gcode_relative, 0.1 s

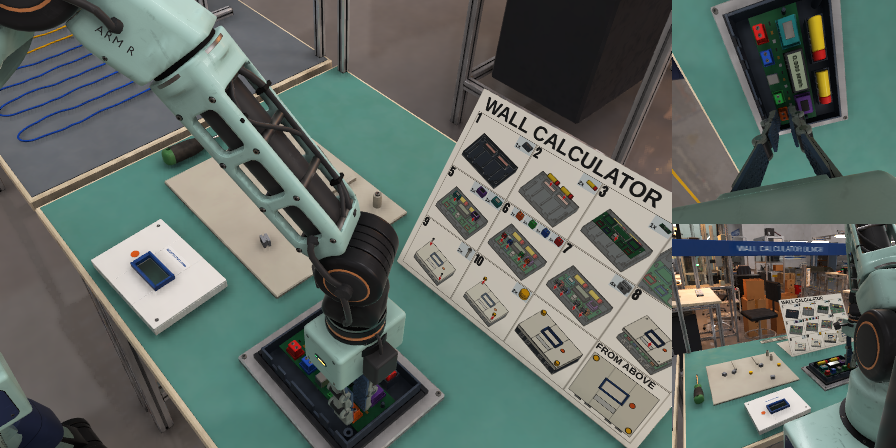R 404 -303 56, 1 0 -100, 100 0 1, 17. Base. Camera 140 -582 790, 44 52 -73, 76 -65 0

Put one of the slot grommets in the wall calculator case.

G91 G1 X3.6 Y11.5 Z11.6 A0.0 B0.0 C-0.5 S23.9
